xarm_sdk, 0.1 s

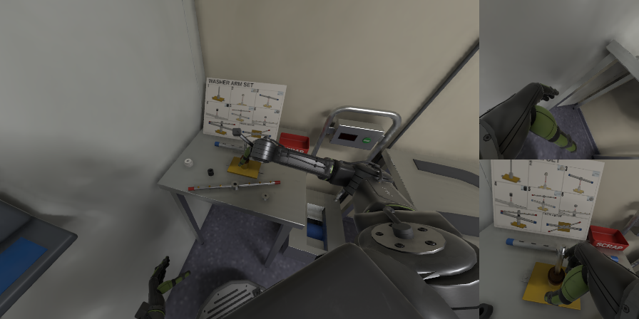R 539 -264 922, 37 30 -88, 62 -79 -1, 54, tips 15 2 124, 15 99 126, 6 44 74, -10 40 66, -21 39 60. L 321 131 686, 51 -76 -41, -75 -62 23, 96, tips 15 12 123, 21 -106 124, 4 -106 125, -13 -107 122, -28 -104 102. Base. Head -24 45. Camera 94 -35 1415, 64 -29 -71, -41 -91 0
right.set_servo_cartesian([538.7, -264.1, 922.1, -179.5, -28.3, 37.9])
right.set_gripper_position(479)
right.move_thumb(15.1, 2.0, 124.4)
right.move_index(15.1, 98.6, 125.9)
right.move_middle(5.9, 43.5, 74.0)
right.move_ring(-9.8, 40.2, 65.8)
right.move_little(-21.4, 38.9, 59.9)
left.set_servo_cartesian([320.7, 130.7, 685.5, 150.9, -62.0, -23.9])
left.set_gripper_position(850)
left.move_thumb(15.1, 12.0, 123.1)
left.move_index(21.1, -105.7, 124.2)
left.move_middle(4.0, -106.2, 125.3)
left.move_ring(-12.5, -106.9, 121.5)
left.move_little(-28.1, -104.4, 102.2)
base.move(0.0, 0.0, 0.0)
head.move(-24.4, 45.4)

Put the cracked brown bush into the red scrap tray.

right.set_servo_cartesian([538.7, -264.3, 922.4, -179.5, -28.3, 37.9])
right.set_gripper_position(454)
right.move_thumb(15.1, 6.9, 124.4)
right.move_index(15.1, 102.3, 125.1)
right.move_middle(5.9, 43.5, 73.9)
right.move_ring(-9.8, 40.2, 65.7)
right.move_little(-21.2, 38.9, 60.0)
left.set_servo_cartesian([320.8, 130.8, 685.4, 150.8, -62.0, -23.8])
base.move(0.2, 0.0, 0.0)
head.move(-24.4, 45.3)
